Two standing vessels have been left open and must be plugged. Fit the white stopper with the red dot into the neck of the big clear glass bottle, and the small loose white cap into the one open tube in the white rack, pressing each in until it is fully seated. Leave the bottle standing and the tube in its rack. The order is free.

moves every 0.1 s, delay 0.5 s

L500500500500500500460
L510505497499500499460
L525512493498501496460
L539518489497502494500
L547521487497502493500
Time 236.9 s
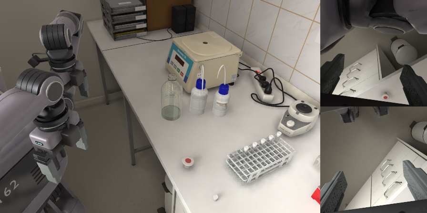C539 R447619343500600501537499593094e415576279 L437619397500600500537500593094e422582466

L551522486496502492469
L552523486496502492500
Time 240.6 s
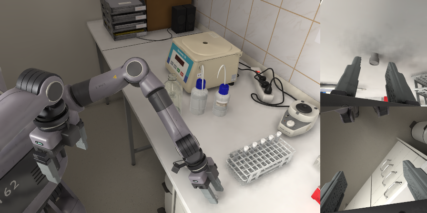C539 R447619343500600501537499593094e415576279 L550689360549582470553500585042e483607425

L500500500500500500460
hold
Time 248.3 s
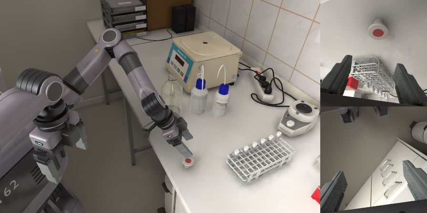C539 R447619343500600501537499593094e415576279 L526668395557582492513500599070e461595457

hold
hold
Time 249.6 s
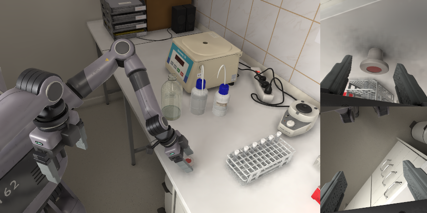C539 R447619343500600501537499593094e415576279 L530688395557582492513500599070e469603452

L500500500500500500460
L500500500500500500460
L500500500500500500490
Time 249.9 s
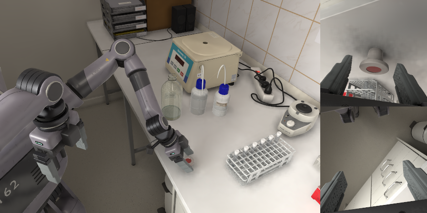C539 R447619343500600501537499593094e415576279 L530688395557582492513500599070e469603452

L500500500500500500490
L500500500500500500490
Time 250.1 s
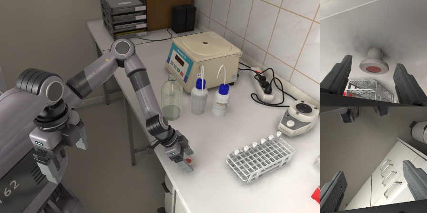C539 R447619343500600501537499593094e415576279 L530688395557582492513500599065e469603452

hold
hold
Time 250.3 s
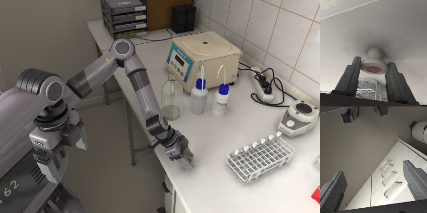C539 R447619343500600501537499593094e415576279 L530688395557582492513500599042e469603452

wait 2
L499486504
L498470508
L496458516500496500500
L495454524500491500500e474492521
L494455531500488501500e473497523
L494457536500487501500e473501523
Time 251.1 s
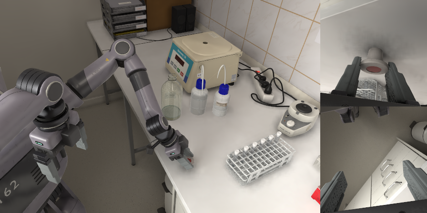C539 R447619343500600501537499593094e415576279 L530688395557582492513500599042e469603452

L493459538501487500500e474505522
L493459539501487500500e475506519
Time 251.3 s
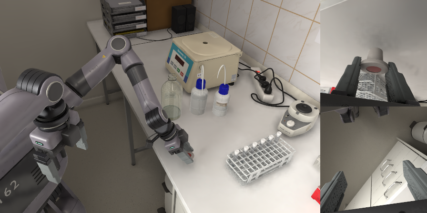C539 R447619343500600501537499593094e415576279 L530680398557582493513500599042e466601455

L493459539501487501500
L493459540500487501500
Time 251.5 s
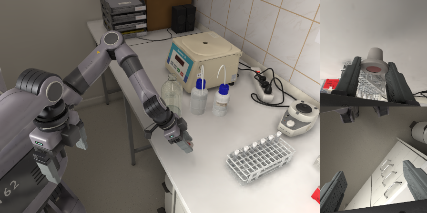C539 R447619343500600501537499593094e415576279 L529670403557582497505501600042e460599459

L493461541500487500500
L493463543501487500500
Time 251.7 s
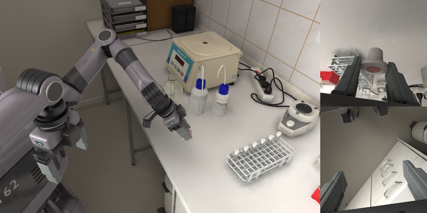C539 R447619343500600501537499593094e415576279 L528661411557582502496501600042e454599465

L492468547501487500500
L491473550501487500500
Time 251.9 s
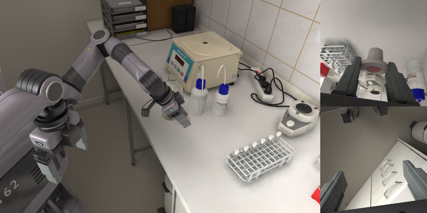C539 R447619343500600501537499593094e415576279 L526652419557582507487501599042e449601469

L491481554501487501500
L491488555501487501500
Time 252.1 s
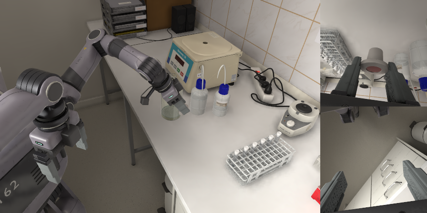C539 R447619343500600501537499593094e415576279 L525643427556582512478501598042e445602472

L492496550501490500500
L493500543501493500500
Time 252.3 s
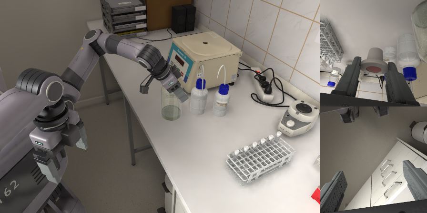C539 R447619343500600501537499593094e415576279 L523636437555582517469500595042e441603474

L494502533
L496501523
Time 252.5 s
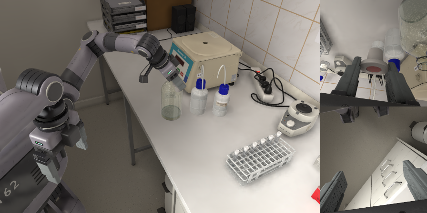C539 R447619343500600501537499593094e415576279 L521631447553582522461501592042e438605476

L498501512
hold
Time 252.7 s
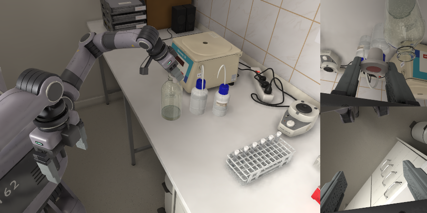C539 R447619343500600501537499593094e415576279 L519629458551582526454500589042e435608478

hold
hold
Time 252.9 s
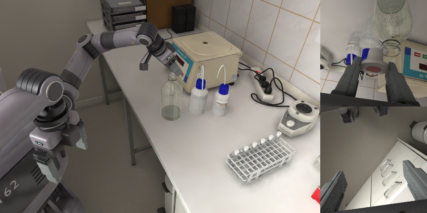C539 R447619343500600501537499593094e415576279 L518629467550582528450500587042e431610480

L500500503
L499502506
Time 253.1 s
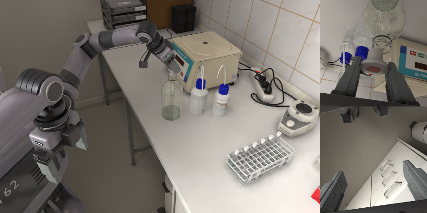C539 R447619343500600501537499593094e415576279 L517629471549582529450500587042e429610481

L499504505
L500505501
L500508500
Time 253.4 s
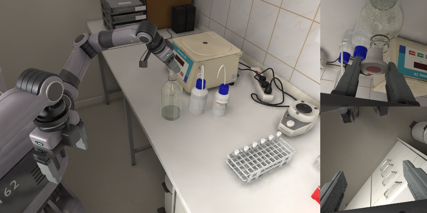C539 R447619343500600501537499593094e415576279 L517629471549582529450500586042e428610481

L500512500
L500513500
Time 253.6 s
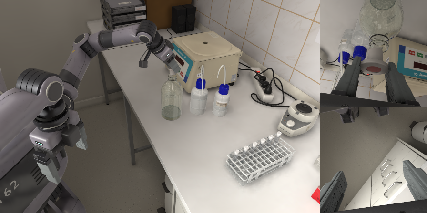C539 R447619343500600501537499593094e415576279 L517629472549582529450500586042e428610481

L500514500
L500513500
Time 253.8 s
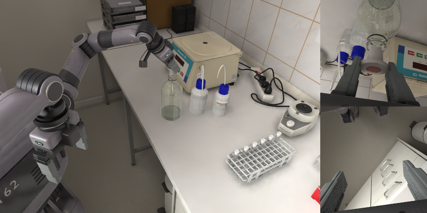C539 R447619343500600501537499593094e415576279 L517630473549582529450500586042e427610481

L500512500
L500511500
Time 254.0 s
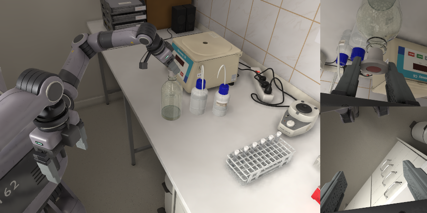C539 R447619343500600501537499593094e415576279 L517632473549582529450500586042e426610481

L500515499
L500517499
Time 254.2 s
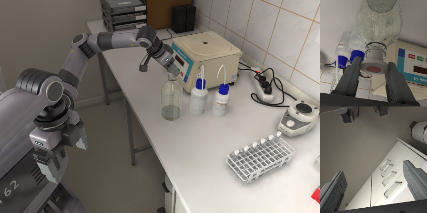C539 R447619343500600501537499593094e415576279 L517635473549582529450500586042e426610481

L500519499
L500520499
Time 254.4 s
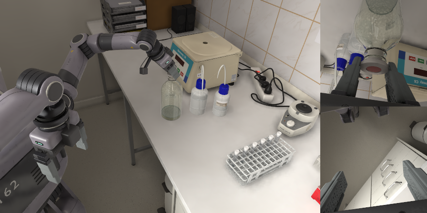C539 R447619343500600501537499593094e415576279 L517637473550582529450500586042e425611481

hold
hold
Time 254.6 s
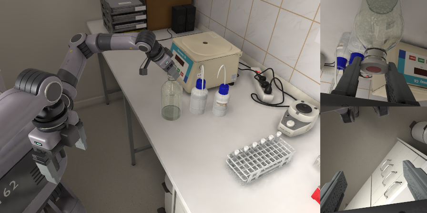C539 R447619343500600501537499593094e415576279 L517638473551581530450500586042e424610481

L500510499
L500502499498500505524
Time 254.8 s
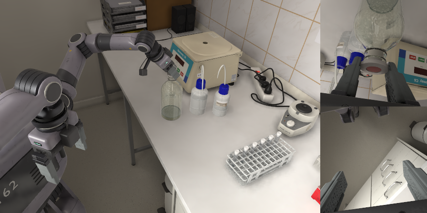C539 R446619343500600501537499593094e415576279 L517638473552580530449500586042e423610481

L500501500
L499500499
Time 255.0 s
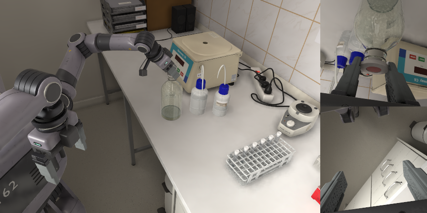C539 R446619343500600501537499593094e415576279 L517638473552580530449500586042e423610481

hold
L499498499
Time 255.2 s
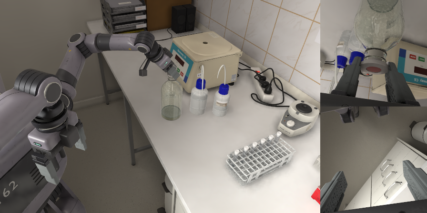C539 R446619343500600501537499593094e415576279 L517638473552580530449500586042e423610481

L494489497
L486478493
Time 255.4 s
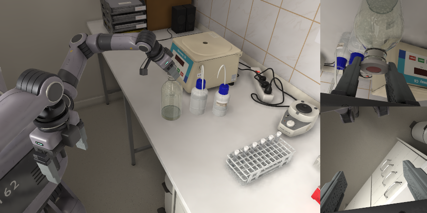C539 R447619343500600501537499593094e415577279 L517638473550581529449500586043e424610481

L477469490
L472466490
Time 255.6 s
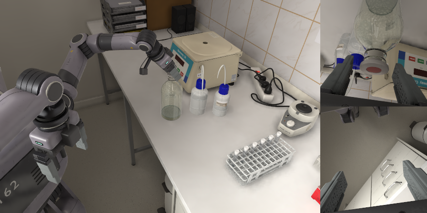C539 R447619343500600501537499593094e415577279 L517638473549582529449500586066e424610481

L472471492
L477479494
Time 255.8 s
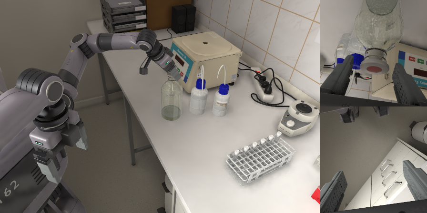C539 R447619343500600501537499593094e415576279 L517637473549582529449500586066e425610481

L487489497
hold
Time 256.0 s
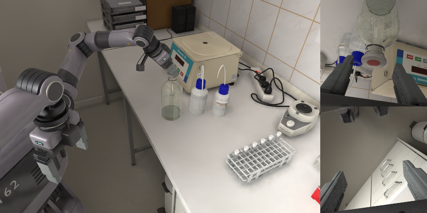C539 R447619343500600501537499593094e415576279 L513632471549582529449500586066e424609481

hold
hold
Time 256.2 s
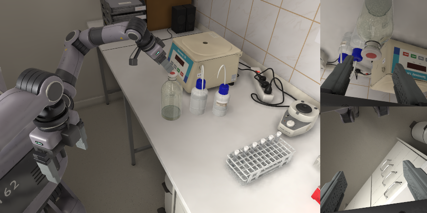C539 R447619343500600501537499593094e415576279 L507624469549582529449500586066e420607481

hold
hold
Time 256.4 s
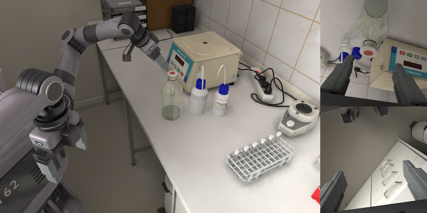C539 R447619343500600501537499593094e415576279 L502620468549582529449500586066e417605480

L500500500
hold
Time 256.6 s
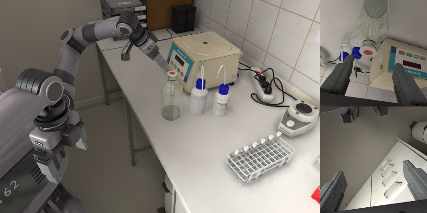C539 R447619343500600501537499593094e415576279 L502620468549582529449500586066e416605480

hold
hold
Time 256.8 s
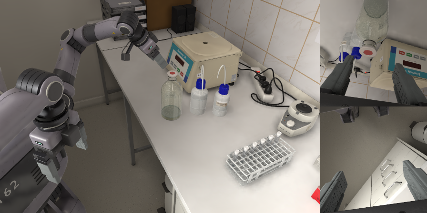C539 R447619343500600501537499593094e415576279 L502620468549582529449500586066e416605480

hold
hold
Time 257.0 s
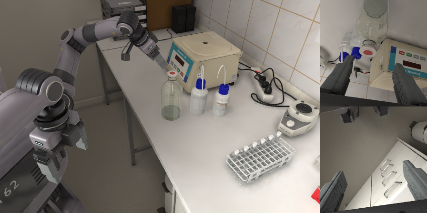C539 R447619343500600501537499593094e415576279 L502620468549582529449500586066e416605480

hold
hold
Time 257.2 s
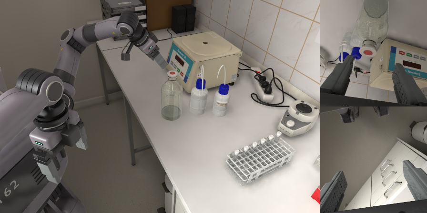C539 R447619343500600501537499593094e415576279 L502620468549582529449500586066e416605480

hold
hold
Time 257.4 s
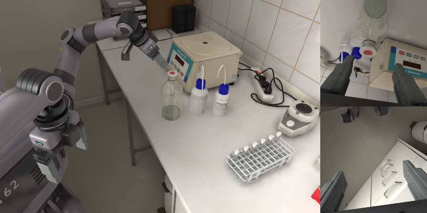C539 R447619343500600501537499593094e415576279 L502620468549582529449500586066e416605480

done
